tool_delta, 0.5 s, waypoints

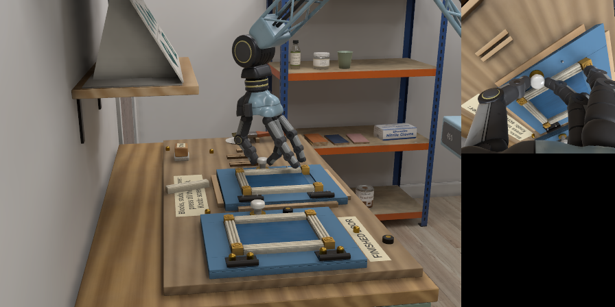R 78 434 1365, 8 100 -5, 87 -10 -48, 23, tips 0 -25 175, 30 95 176, 0 21 178, -30 102 174. Base. Camera 507, 0 30 95, 100 1 0

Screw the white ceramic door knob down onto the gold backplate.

R501500501499500499503t500499500i500500500m500501500r500501500 B500500500
